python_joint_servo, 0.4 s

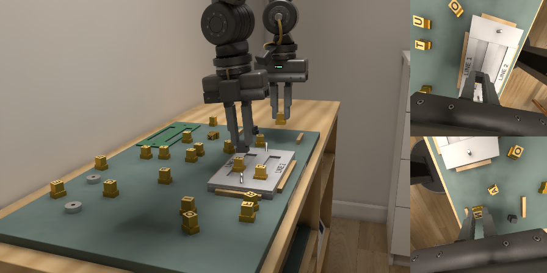R joints 107 23 -118 126 -64 2 -85, 412 -169 89, -2 0 -100, 100 7 -2, 15. L joints 100 5 -108 105 -69 12 104, 430 32 84, -12 -1 -99, -99 -7 12, 15. Torso joints 739. Base. Camera 165 732 307, 42 -86 -28, -90 -43 -3
right.servo_j([1.868, 0.395, -2.055, 2.196, -1.114, 0.041, -1.478])
right.gripper.move(0.015)
left.servo_j([1.743, 0.080, -1.881, 1.825, -1.212, 0.205, 1.813])
left.gripper.move(0.015)
torso.move(0.739)
base.move(0.000, 0.000, 0.000)

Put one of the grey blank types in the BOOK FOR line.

right.servo_j([1.868, 0.395, -2.055, 2.197, -1.114, 0.041, -1.478])
right.gripper.move(0.000)
left.servo_j([1.704, 0.077, -1.903, 1.808, -1.199, 0.167, 1.795])
left.gripper.move(0.000)
